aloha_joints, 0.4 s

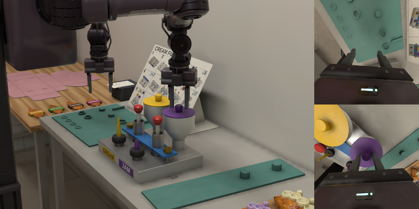R joints 92 16 -111 85 -70 3 114, 493 -50 1054, 1 0 -100, 71 -70 1, 38. L joints 92 72 -119 111 -64 -9 13, 385 345 1017, 0 0 -100, 91 -40 0, 66. Torso joints 934. Base. Camera -366 -1400 1613, 47 82 -33, 87 -50 -1
[1.611, 1.252, -2.085, 1.931, -1.118, -0.154, 0.225, 0.60, 1.598, 0.285, -1.929, 1.485, -1.221, 0.047, 1.984, 0.35, 0.934, 0.000, 0.000, 0.000]

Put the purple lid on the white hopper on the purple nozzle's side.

[1.613, 1.251, -2.084, 1.933, -1.120, -0.154, 0.228, 0.60, 1.712, 0.496, -1.980, 1.699, -1.205, 0.073, 2.128, 0.35, 0.933, 0.000, 0.000, 0.000]
